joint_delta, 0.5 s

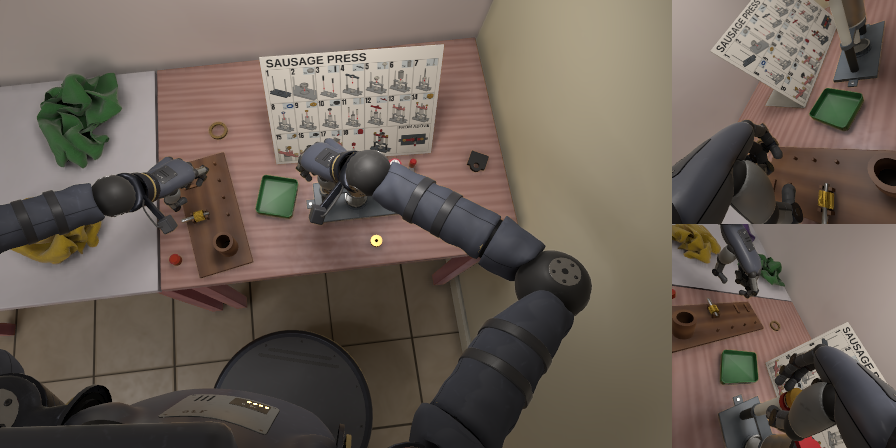R joints 76 36 -93 99 69 -44 13, 536 -38 980, 0 -1 -100, 56 83 0, 27, tips 18 27 124, 24 69 125, 6 70 125, -10 40 66, -22 39 59. L joints 66 62 -99 107 44 -33 39, 500 243 892, 0 0 -100, -88 48 0, 21, tips 17 -22 107, 17 -71 108, 7 -44 74, -10 -40 66, -22 -39 59. Torso joints 799. Base. Camera 208 -124 1869, 26 4 -96, 15 -99 0

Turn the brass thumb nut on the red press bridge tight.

R505465515381597505377501t497497500i500499500m499497499r500500499l500500500 L500500500499501501499499t500500500i500500500m500500499r500500500l500500500 B500500500
